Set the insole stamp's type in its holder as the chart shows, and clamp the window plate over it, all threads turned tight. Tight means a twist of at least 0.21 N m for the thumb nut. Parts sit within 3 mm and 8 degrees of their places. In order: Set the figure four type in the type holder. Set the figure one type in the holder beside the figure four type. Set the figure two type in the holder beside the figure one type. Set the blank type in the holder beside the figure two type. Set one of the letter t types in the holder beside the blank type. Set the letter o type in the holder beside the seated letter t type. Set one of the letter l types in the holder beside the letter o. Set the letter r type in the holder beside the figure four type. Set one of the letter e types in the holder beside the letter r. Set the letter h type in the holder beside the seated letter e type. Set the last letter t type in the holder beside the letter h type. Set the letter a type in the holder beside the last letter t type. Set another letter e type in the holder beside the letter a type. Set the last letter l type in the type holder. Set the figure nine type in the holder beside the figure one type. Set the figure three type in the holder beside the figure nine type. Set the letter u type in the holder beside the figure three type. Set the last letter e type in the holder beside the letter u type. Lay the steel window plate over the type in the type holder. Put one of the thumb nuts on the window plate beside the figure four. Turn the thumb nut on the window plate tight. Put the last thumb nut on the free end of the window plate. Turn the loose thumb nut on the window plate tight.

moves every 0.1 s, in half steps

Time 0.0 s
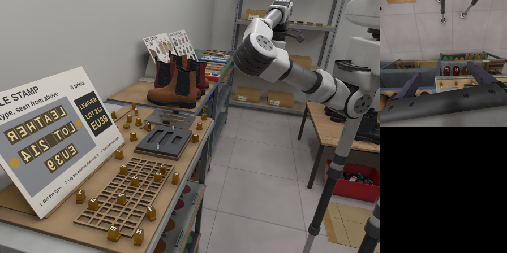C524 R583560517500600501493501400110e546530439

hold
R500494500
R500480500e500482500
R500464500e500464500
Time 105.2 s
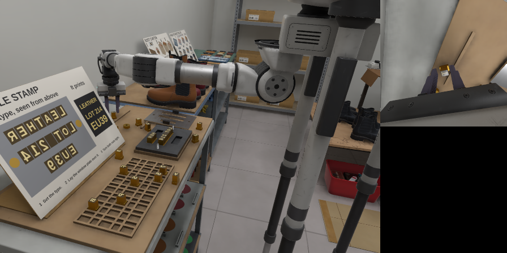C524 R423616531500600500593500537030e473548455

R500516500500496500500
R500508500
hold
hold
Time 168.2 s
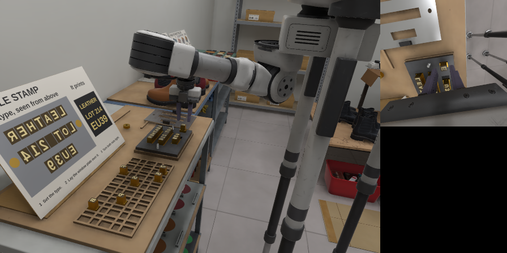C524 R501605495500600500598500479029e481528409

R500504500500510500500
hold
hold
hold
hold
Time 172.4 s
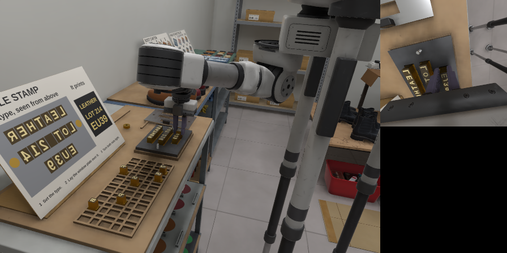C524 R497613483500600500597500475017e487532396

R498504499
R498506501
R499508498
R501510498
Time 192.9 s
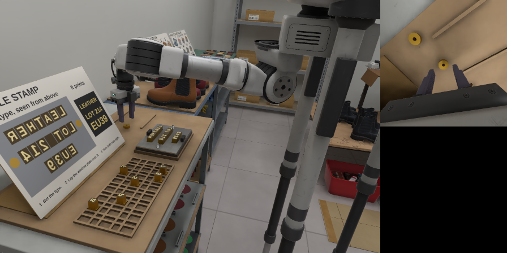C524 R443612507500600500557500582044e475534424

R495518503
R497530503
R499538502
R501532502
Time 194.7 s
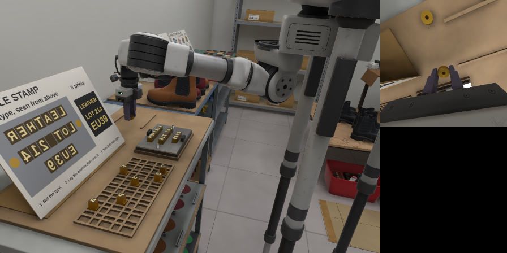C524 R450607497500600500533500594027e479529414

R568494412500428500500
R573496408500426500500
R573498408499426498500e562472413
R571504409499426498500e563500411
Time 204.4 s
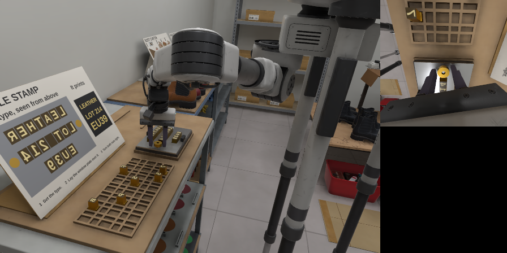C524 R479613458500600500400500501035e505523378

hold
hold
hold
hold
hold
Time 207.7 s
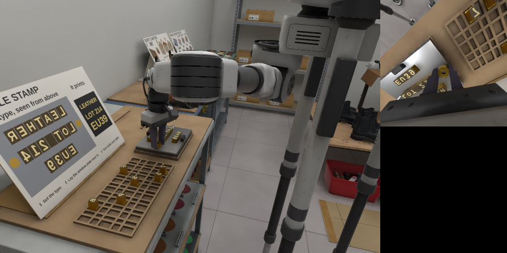C524 R480614459500600500431500428025e505531375

R500500500500588500500
R500500500500564500510
R500500500500534500506
hold
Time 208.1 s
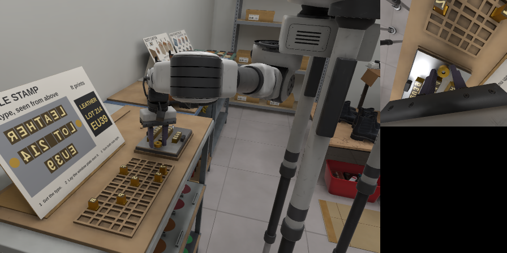C524 R480614459500600500409500459034e505531375

hold
hold
hold
R500498500
R500488500
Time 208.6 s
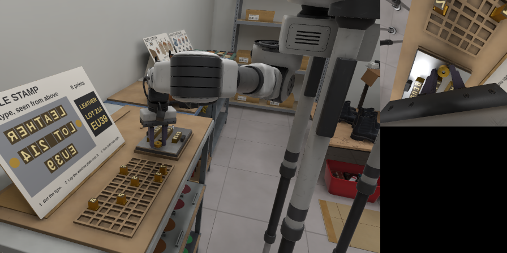C524 R480613459500600500409500460031e505531375

R500480500500496500504
R500484500500478500500
R500494500500454500500
R500500500500424500500e501502498
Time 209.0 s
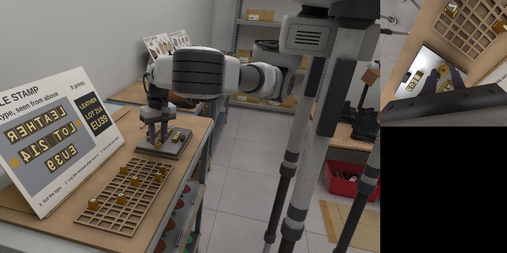C524 R480611459500600500421500438031e506529375

R500500500500400500500
R500500500500390500500
R500500500500388500500
R500500500500388500500
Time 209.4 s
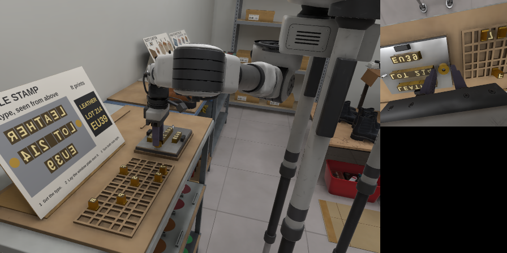C524 R480610459500600500492500400035e506528375

R500500500500390500500
R500500500500390500500
R500500500500388500500
R500500500500388500500
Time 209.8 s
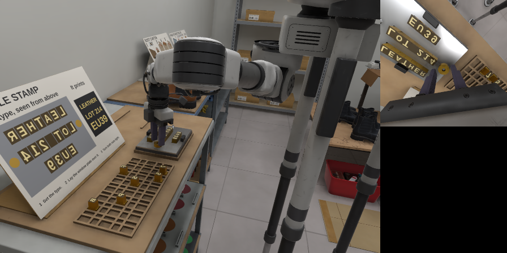C524 R479611459499600500568500427035e506526376

R500500500500388500500
R500500500500388500500
R500500500500390500500
R500500500500390500500
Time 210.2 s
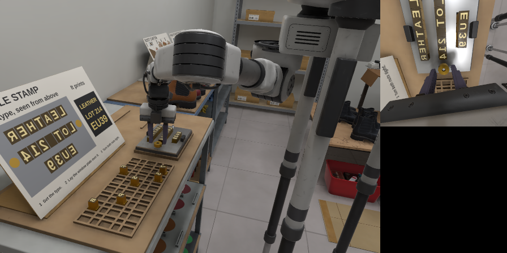C524 R480611459500600500600500491035e506523377

R500500500500388500500
R500500500500388500500
R500500500500388500500e499494504
R500500500500388500500e498524492
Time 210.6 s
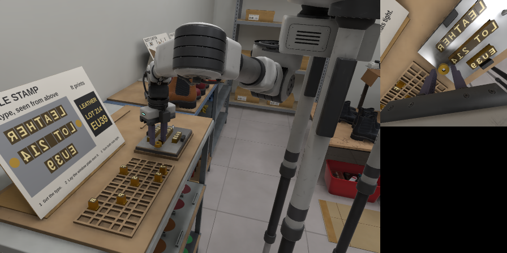C524 R479610459500600500573500568035e506520378

R500500500500390500500e499528490
R500500500498390501500
R500500500498388501500
R500500500500388500500
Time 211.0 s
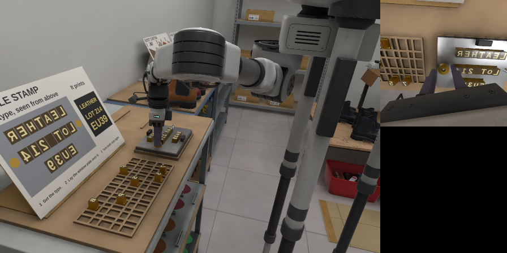C524 R480611459500600500488500599035e506522377

R500500500500390500500
R499500498500390500500e501492504
R500500500500388500500e500514494
R500506500500388500500e497532490
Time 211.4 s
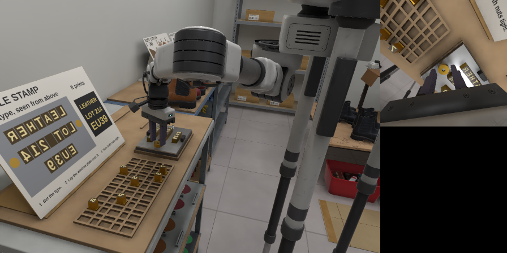C524 R480611459500600500418500557035e506522377

R500512500498392501500
R500514500498412501500
R501512502500436500480
R500508500500466500500
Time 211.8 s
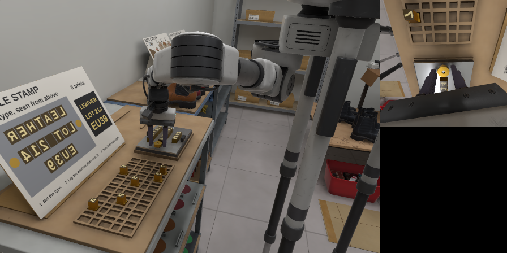C524 R480613459500600500400500502035e505524377

hold
hold
R500500500500500500500
hold
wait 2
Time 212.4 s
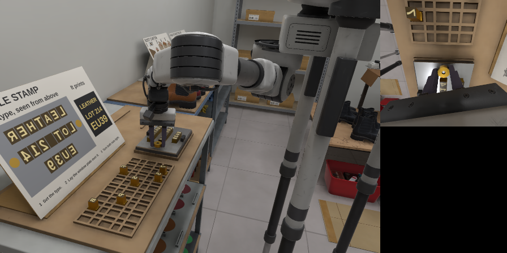C524 R480614459500600500400500501027e505524377

R500500500500524500500
R500500500500550500500
R500500500500578500500
R500500500502600499500e501514496
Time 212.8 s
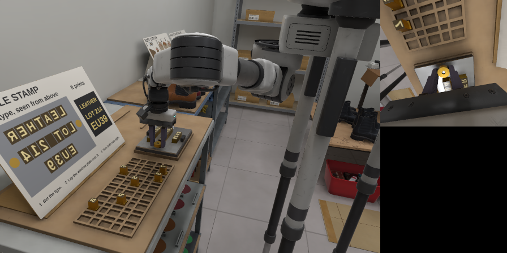C524 R480614459500600500406500535027e505525377

R500500500502610499500
R500500500500610500500
R500500500500610500500
R500500500502612499500
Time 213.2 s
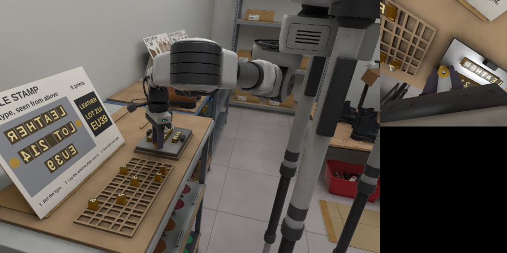C524 R480614459500600500462500592027e505527377

R500500500500612500500
R500500500500612500500
R500500500502612499500e503512495
R500500500502612499500
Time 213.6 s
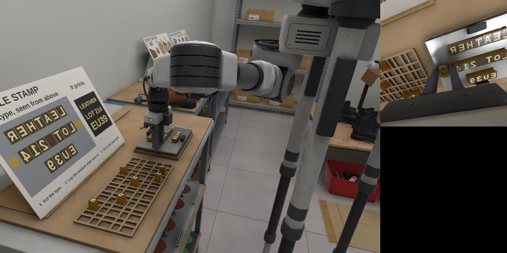C524 R480614459500600500534501594027e505528376

R500500500500612500500
R500500500500610500500
R500500500502610499500
R500500500502612499500
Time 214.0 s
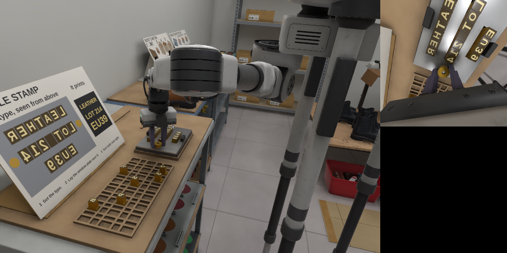C524 R480614459499600500596501528027e505529376

R500500500500612500500
R500500500500612500500
R500500500499612498500e499512496
R500500500500612500500
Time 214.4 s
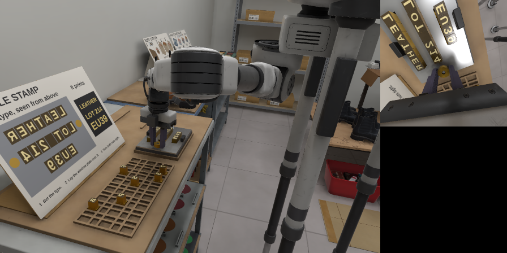C524 R480614459499600500585501447027e505530375

R500500500500610500500
R500500500500610500500
R500500500500612500500
R500500500500612500500
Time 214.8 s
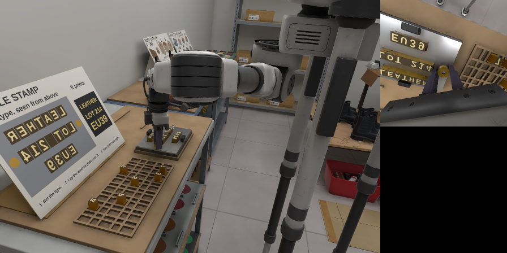C524 R480614459499600500518500402027e505531375

R500500500500612500500
R500500500500612500500
R500500500500612500500
R500500500500608500500e501510496
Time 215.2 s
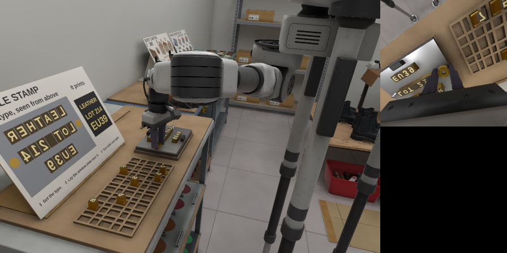C524 R480614459500600500439500421027e505531375

R500500500500588500500
R500500500500562500510
R500500500500534500504
hold
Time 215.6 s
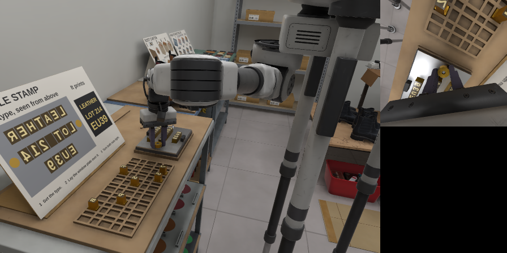C524 R480614459500600500409500458027e505532375

hold
R500498500
R500486500
R500478500499496498504
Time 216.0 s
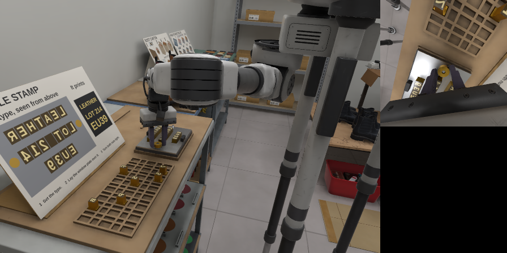C524 R480613459500600500408500460031e505532375

R500484500499478498500
R498494501500452500500
R500498500500422500500
R500500500500400500500
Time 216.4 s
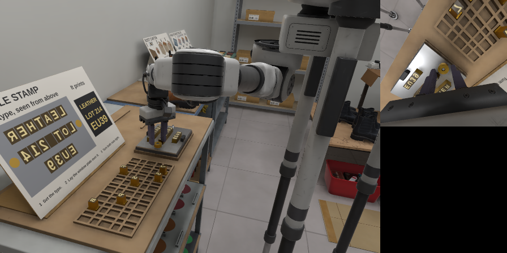C524 R479610459500600500422500438035e506530375

R500500500500392500500
R500500500500390500500
R500500500498388501500
R500500500498388501500
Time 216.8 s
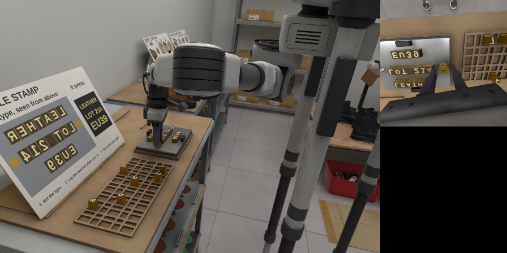C524 R479610459500600500502500400035e506527375

R500500500500390500500
R500500500500390500500
R500500500500388500500
R500500500500388500500
